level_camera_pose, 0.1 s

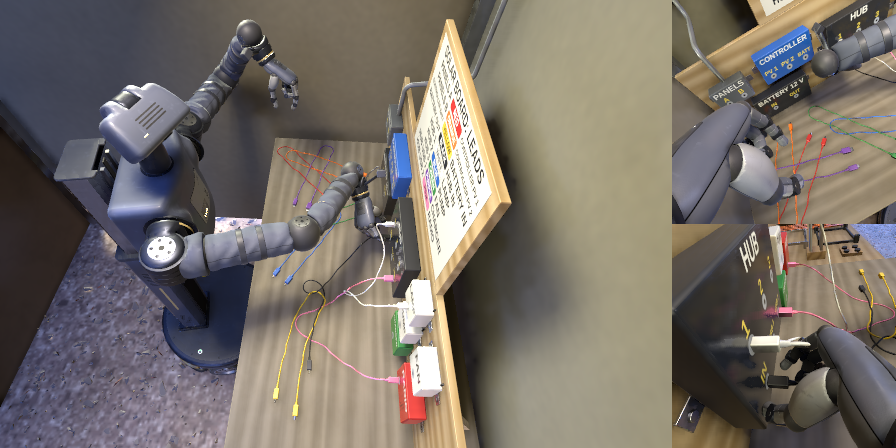R 205 991 642, 66 73 -17, -25 0 -97, 28, tips 16 15 125, 16 74 125, 6 43 74, -10 40 66, -22 39 59. L -129 753 966, -3 97 -26, -99 0 12, 24, tips 15 -20 125, 16 -74 126, 6 -44 74, -10 -41 66, -21 -39 60. Base. Camera 1116, 4 83 56, 100 -5 0
R551748411566573483475500403028t500500500i500500500m500500500r500500500l500500500 L468688492497597474401500512024t500500500i500500500m500500500r500500500l500500500 B500500500

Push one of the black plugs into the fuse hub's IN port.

R545738412565574484476501403029t501500500 L468688491497597474401500512024t500501500
